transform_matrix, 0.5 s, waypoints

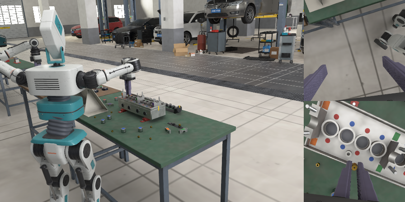R 524 -315 168, -1 0 -100, -37 -93 0, 12. L 330 334 351, 0 0 -100, -71 -71 0, 128. Base. Camera -1467 -1002 763, 92 23 -30, 23 -97 -5
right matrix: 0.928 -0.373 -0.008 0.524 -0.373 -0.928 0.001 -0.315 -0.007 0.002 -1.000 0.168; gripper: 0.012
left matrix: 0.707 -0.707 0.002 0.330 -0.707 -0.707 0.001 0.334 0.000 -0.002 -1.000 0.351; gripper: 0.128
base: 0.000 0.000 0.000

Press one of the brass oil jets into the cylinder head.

right matrix: 0.928 -0.371 0.002 0.545 -0.371 -0.928 0.001 -0.304 0.001 -0.002 -1.000 0.147; gripper: 0.000
left matrix: 0.707 -0.707 0.001 0.330 -0.707 -0.707 0.000 0.334 0.001 -0.001 -1.000 0.351
